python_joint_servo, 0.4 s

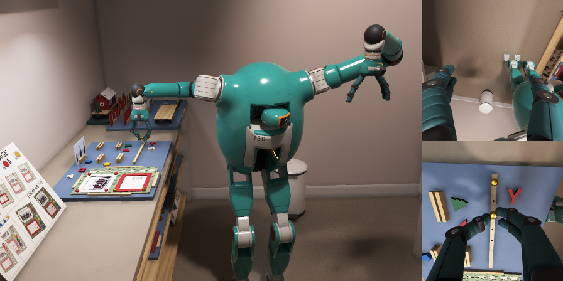R joints -60 6 77 114 -103 97 25, -218 -547 71, -1 -1 -100, 8 100 -1, 9, tips 0 -11 145, 12 13 147, -12 17 147. L joints -54 107 108 123 -55 109 -41, 268 348 335, 0 0 -100, 0 -100 0, 126, tips 0 75 145, 12 -74 147, -12 -74 147. Torso joints 445. Base. Camera 1666 -434 745, -93 11 -35, 13 99 -3
right.servo_j([-1.052, 0.108, 1.348, 1.988, -1.800, 1.685, 0.436])
right.gripper.move(0.009)
right.move_thumb(0.000, -0.011, 0.145)
right.move_index(0.012, 0.013, 0.147)
right.move_middle(-0.012, 0.017, 0.147)
left.servo_j([-0.943, 1.862, 1.889, 2.152, -0.958, 1.898, -0.708])
left.gripper.move(0.126)
left.move_thumb(0.000, 0.075, 0.145)
left.move_index(0.012, -0.074, 0.147)
left.move_middle(-0.012, -0.074, 0.147)
torso.move(0.445)
base.move(0.000, 0.000, 0.000)

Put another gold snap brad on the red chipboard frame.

right.servo_j([-0.962, 0.277, 1.318, 2.110, -1.813, 1.744, 0.740])
right.gripper.move(0.000)
right.move_thumb(0.000, -0.006, 0.143)
right.move_index(0.012, 0.006, 0.144)
right.move_middle(-0.012, 0.016, 0.146)
left.servo_j([-0.941, 1.862, 1.891, 2.152, -0.956, 1.900, -0.708])
